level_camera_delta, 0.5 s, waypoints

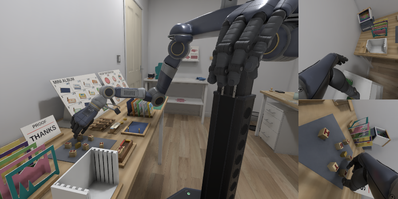R -324 350 649, -48 87 14, -28 0 -96, 18, tips 15 24 124, 15 70 125, 7 43 74, -10 40 66, -21 39 59. L 151 25 263, 0 100 0, 84 0 55, 96, tips 15 12 123, 21 -106 124, 4 -106 125, -13 -107 122, -28 -104 102. Base. Camera 384, 0 26 97, 100 -2 0

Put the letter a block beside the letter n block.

R501506500500500500496t500503500i500496500m500500500r500500500l500500500 L500500501 B500500500
